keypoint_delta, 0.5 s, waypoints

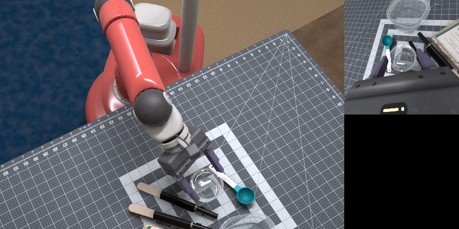R 105 989 343, 54 71 -45, -64 0 -76, 77. Camera 1836, 3 89 46, 100 -3 0

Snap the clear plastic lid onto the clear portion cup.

R500500500522500525480500475
